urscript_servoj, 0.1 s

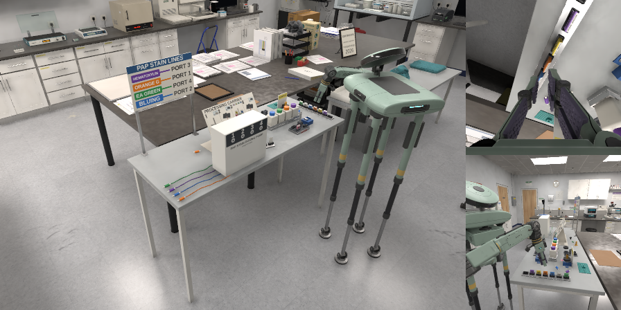R joints 47 109 -58 131 111 -93 37, 552 161 1001, 26 13 -96, -79 60 -13, 16. Torso joints 600. Base. Camera -1585 1237 2023, 82 -16 -55, -20 -98 -1
servoj([0.8189, 1.9068, -1.0036, 2.2806, 1.9314, -1.6160, 0.6495])
rq_move(221)
set_torso([0.600])
set_base([0.000, 0.000, 0.0000])

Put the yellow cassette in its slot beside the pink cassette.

servoj([0.8184, 1.9177, -1.0342, 2.2709, 1.9886, -1.6203, 0.7752])
rq_move(222)
